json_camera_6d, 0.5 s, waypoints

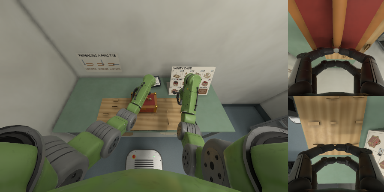R 298 44 801, 0 56 83, -1 -83 56, 0, tips 19 -10 129, 18 6 129, -18 7 129, -18 -8 129. L -84 19 848, -49 49 72, 1 83 -56, 8, tips 18 12 130, 18 -12 130, -18 -7 130, -18 5 131. Base. Head 0 56. Camera 877, 0 -56 -83
{"right": {"position": [0.298, 0.044, 0.801], "rotation": [-1.000, 0.006, -0.001, -0.006, -0.830, 0.558], "gripper": 0.000, "thumb": [0.019, -0.010, 0.129], "index": [0.018, 0.006, 0.129], "middle": [-0.018, 0.007, 0.129], "ring": [-0.018, -0.008, 0.129]}, "left": {"position": [-0.084, 0.019, 0.848], "rotation": [0.872, 0.266, 0.410, 0.011, 0.828, -0.561], "gripper": 0.008, "thumb": [0.018, 0.012, 0.130], "index": [0.018, -0.012, 0.130], "middle": [-0.018, -0.007, 0.130], "ring": [-0.018, 0.005, 0.131]}, "base": [0.000, 0.000, 0.000], "head": [0.001, 0.978]}

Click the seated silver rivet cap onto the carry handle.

{"right": {"position": [0.299, 0.044, 0.801], "rotation": [-1.000, 0.006, -0.002, -0.006, -0.830, 0.558], "gripper": 0.000, "thumb": [0.019, 0.000, 0.124], "index": [0.018, -0.007, 0.120], "middle": [-0.018, -0.007, 0.119], "ring": [-0.018, 0.007, 0.119]}, "left": {"position": [-0.084, 0.024, 0.854], "rotation": [0.873, 0.266, 0.409, 0.010, 0.829, -0.560], "gripper": 0.000, "thumb": [0.018, 0.009, 0.129], "index": [0.021, -0.007, 0.128], "middle": [-0.018, -0.002, 0.127], "ring": [-0.018, -0.001, 0.128]}, "base": [0.000, 0.000, 0.000], "head": [0.003, 0.978]}
